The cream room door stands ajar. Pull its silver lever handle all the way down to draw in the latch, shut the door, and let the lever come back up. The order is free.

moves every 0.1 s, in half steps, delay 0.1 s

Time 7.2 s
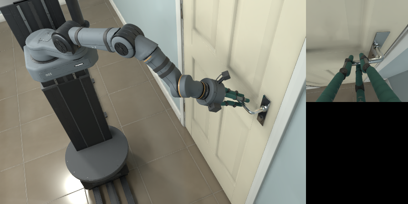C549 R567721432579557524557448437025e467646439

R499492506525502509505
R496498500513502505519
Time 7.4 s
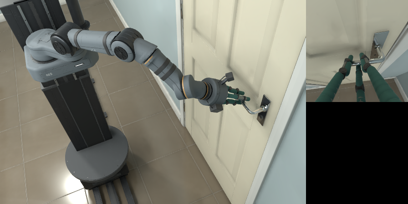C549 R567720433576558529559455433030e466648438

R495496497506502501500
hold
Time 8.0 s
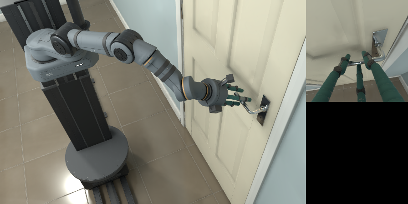C549 R567720432576557530559459430046e466648436

R487488495500500500540
R471474486500500500540
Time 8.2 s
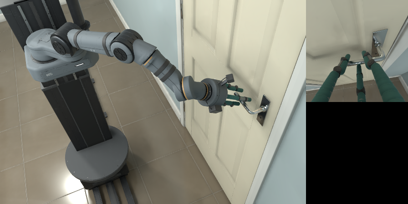C549 R565719432576557530559459430053e465646436

R452460479500500500537
R438450475
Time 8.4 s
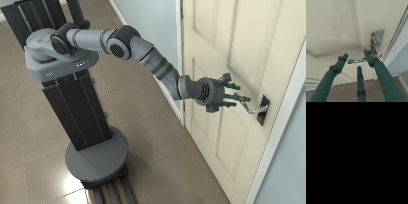C549 R561715430576557530558459430070e462640435

R432446474
R432450474
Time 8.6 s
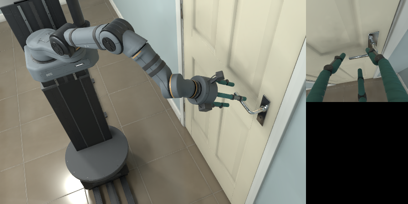C549 R553708427577557529558459430087e457631433

R445460479
R462472486
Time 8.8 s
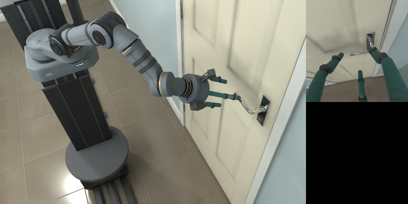C549 R547704424577557529558459430090e453626431

R481488494
R494498499
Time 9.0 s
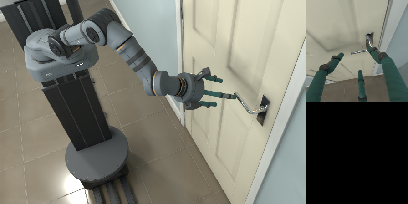C549 R544702423576557530558459430090e451624431

hold
hold
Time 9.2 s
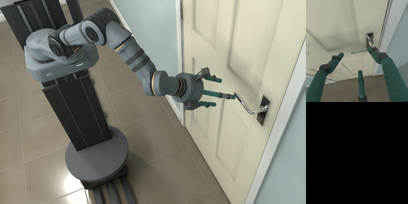C549 R544702423576558530559459430090e451624431

hold
hold
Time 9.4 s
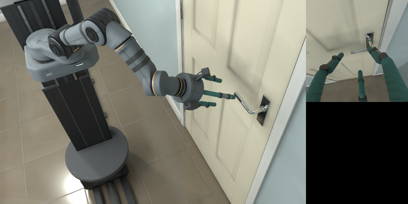C549 R544702423576558530559459430090e451624431

hold
hold
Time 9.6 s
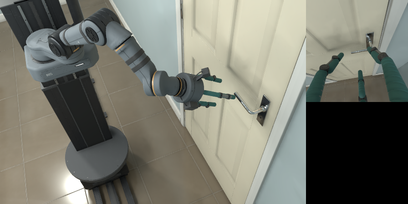C549 R544702423576558530559459430090e451624431

hold
hold
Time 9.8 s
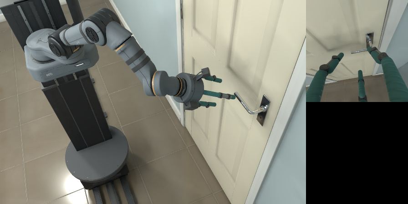C549 R544702423576558530559459430090e451624431

hold
hold
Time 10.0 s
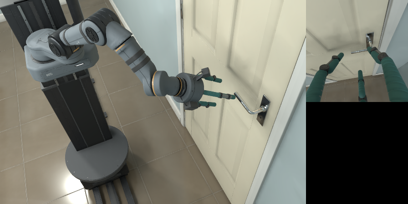C549 R544702423576558530559459430090e451624431

done
